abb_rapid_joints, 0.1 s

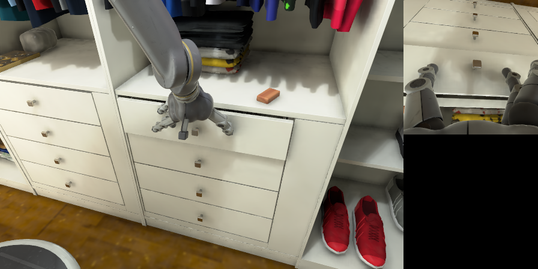R joints 49 73 -4 80 70 34 137, 568 -463 73, 52 3 -85, -5 100 0, 148, tips 0 -87 176, 30 125 157, 0 84 178, -30 125 156. Torso joints 749. Camera -23 -671 478, 78 26 -57, 30 -95 -2
MoveAbsJ [49.2,73.5,-4.4,79.7,70.1,33.9,136.8], vmax, fine, tool0;
g_MoveTo 148.1;
Set_thumb [0.0,-87.1,176.3];
Set_index [30.3,124.7,156.7];
Set_middle [0.0,84.3,177.8];
Set_ring [-30.3,125.0,156.2];
Set_torso [749.0];

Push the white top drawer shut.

MoveAbsJ [47.5,74.3,-5.1,77.0,69.0,34.7,139.5], vmax, fine, tool0;
g_MoveTo 149.6;
Set_thumb [0.0,-89.0,175.7];
Set_index [30.3,125.4,156.4];
Set_middle [0.0,84.3,177.9];
Set_ring [-30.3,122.5,158.3];
